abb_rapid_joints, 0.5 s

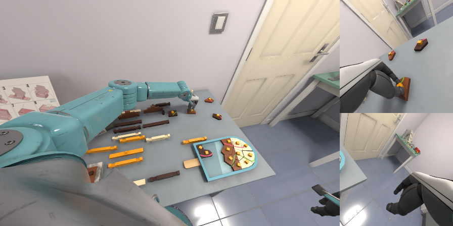R joints 106 71 -124 133 36 -78 109, 420 -340 94, 0 0 -100, 84 -55 0, 18, tips 16 24 125, 15 70 125, 7 44 74. L joints 79 28 -89 59 63 -40 28, 672 204 29, 0 0 -100, -97 23 0, 3, tips 15 -34 125, 16 -60 126, 6 -44 74. Torso joints 296. Base. Head 32 46. Camera 141 42 552, 59 37 -72, 53 -85 0
T_ROB_R: MoveAbsJ [105.8,70.6,-124.2,133.4,35.6,-78.4,109.0], vmax, fine, tool0;
T_ROB_R: g_MoveTo 17.9;
T_ROB_R: Set_thumb [15.7,23.7,124.9];
T_ROB_R: Set_index [15.4,69.6,125.4];
T_ROB_R: Set_middle [6.6,43.6,73.8];
T_ROB_L: MoveAbsJ [78.8,28.4,-89.2,58.8,62.5,-40.3,28.1], vmax, fine, tool0;
T_ROB_L: g_MoveTo 3.1;
T_ROB_L: Set_thumb [15.2,-33.7,124.8];
T_ROB_L: Set_index [15.6,-59.5,126.0];
T_ROB_L: Set_middle [5.9,-44.1,74.1];
Set_torso [295.9];
Set_base [0.0,0.0,0.0];
Set_head [32.0,46.2];

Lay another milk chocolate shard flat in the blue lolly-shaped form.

T_ROB_R: MoveAbsJ [106.0,70.8,-124.1,133.6,35.8,-78.5,108.8], vmax, fine, tool0;
T_ROB_R: g_MoveTo 17.7;
T_ROB_R: Set_thumb [15.7,23.9,124.9];
T_ROB_R: Set_index [15.4,69.5,125.4];
T_ROB_R: Set_middle [6.6,43.6,74.0];
T_ROB_L: MoveAbsJ [81.6,29.9,-90.4,62.3,63.3,-42.4,29.8], vmax, fine, tool0;
T_ROB_L: g_MoveTo 0.0;
T_ROB_L: Set_thumb [15.2,-39.7,123.4];
T_ROB_L: Set_index [16.6,-53.5,124.0];
T_ROB_L: Set_middle [6.0,-44.3,68.2];
Set_torso [294.7];
Set_base [0.1,-0.1,0.0];
